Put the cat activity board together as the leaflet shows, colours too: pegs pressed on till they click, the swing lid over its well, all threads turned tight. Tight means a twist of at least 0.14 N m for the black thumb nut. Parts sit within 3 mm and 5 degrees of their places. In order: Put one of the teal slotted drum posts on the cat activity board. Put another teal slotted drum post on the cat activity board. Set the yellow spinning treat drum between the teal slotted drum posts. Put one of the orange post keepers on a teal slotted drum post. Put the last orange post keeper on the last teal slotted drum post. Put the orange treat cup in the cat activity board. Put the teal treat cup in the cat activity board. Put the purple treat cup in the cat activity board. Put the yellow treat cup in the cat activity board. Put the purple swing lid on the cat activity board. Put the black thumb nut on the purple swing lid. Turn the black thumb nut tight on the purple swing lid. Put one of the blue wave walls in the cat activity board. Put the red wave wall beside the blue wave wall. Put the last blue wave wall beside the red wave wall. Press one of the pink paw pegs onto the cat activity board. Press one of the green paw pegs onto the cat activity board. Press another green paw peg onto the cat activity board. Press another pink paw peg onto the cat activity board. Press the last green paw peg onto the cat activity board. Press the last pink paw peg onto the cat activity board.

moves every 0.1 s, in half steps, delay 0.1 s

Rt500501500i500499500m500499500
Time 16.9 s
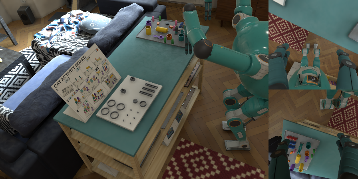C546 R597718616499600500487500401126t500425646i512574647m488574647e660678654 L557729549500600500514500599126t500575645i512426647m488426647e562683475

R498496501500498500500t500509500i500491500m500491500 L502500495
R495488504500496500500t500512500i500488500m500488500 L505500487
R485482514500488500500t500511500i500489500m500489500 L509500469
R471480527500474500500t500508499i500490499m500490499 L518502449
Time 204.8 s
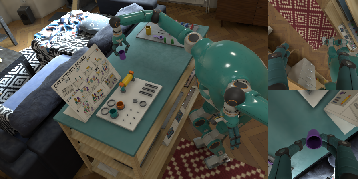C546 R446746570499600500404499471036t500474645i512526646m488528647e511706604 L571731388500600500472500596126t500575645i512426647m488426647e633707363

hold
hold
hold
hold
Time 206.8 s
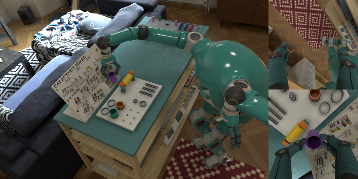C546 R433742508499600499405499467036t500473645i512526646m488527646e486706561 L572730389500600500472500596126t500575645i512426647m488426647e633707363

R478530395501498502500
R481542411
R485552432
R489558459
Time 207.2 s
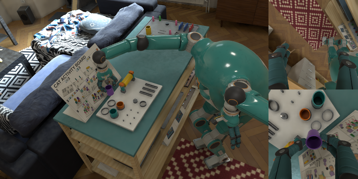C546 R429749487499600500406499466036t500473645i512526646m488527646e484708537 L572730389500600500472500596126t500575645i512426647m488426647e633707363

R494556478
R498542492498500501500
R501524497
R501512502
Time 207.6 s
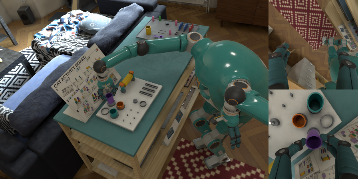C546 R428760483499600499406498466036t500473645i512526646m488527646e484714532 L572730389500600500472500596126t500575645i512426647m488426647e633707363

R500504500
hold
hold
R500500500
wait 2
R498502501
R499506503
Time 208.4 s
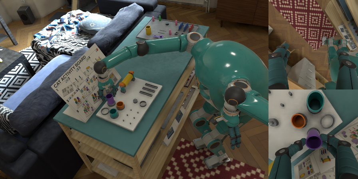C546 R428761483498600499406498466036t500473645i512526646m488527646e484715533 L572730389500600500472500596126t500575645i512426647m488426647e633707363

R499508503
R499508503
R498508501
R498510501
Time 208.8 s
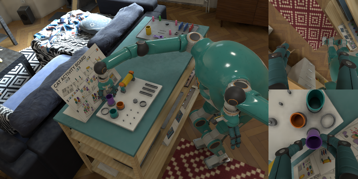C546 R428762484498600499406498466036t500473645i512526646m488527646e484715533 L572730389500600500472500596126t500575645i512426647m488426647e633707363

R500510500
R500510500e498498501
R500510500
R500510500
